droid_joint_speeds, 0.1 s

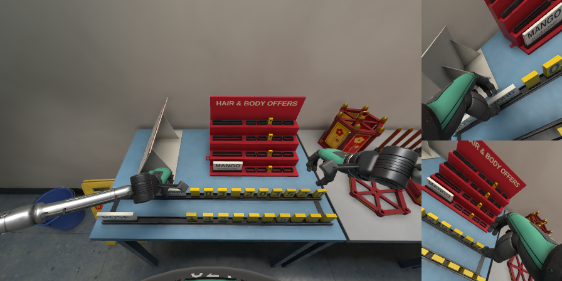R joints 45 94 -72 130 39 -42 61, 378 -329 206, 1 0 -100, 100 0 1, 35, tips 15 22 124, 23 72 125, 6 72 125, -10 40 66, -21 39 60. L joints 39 53 -80 111 11 -59 77, 408 164 66, 0 1 -100, -100 1 0, 26, tips 15 -25 124, 24 -66 126, 6 -67 126, -10 -41 66, -22 -40 59. Torso joints 428. Base. Head 0 46. Camera 82 0 669, 70 0 -72, 0 -100 0

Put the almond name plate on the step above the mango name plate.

[0.00, 0.01, 0.00, 0.01, -0.01, 0.00, 0.01, 0.63, 0.000, 0.000, 0.000, 0.000, 0.000, 0.000, 0.000, 0.000, 0.000, 0.000, 0.000, 0.000, 0.000, 0.000, 0.000, -0.04, -0.05, -0.01, -0.08, -0.06, 0.03, 0.02, 0.90, 0.000, -0.016, -0.008, 0.001, 0.029, -0.009, 0.000, -0.036, -0.009, 0.000, 0.000, 0.000, 0.000, 0.000, 0.000, 0.000, 0.000, 0.000, 0.00, 0.00, 0.00]
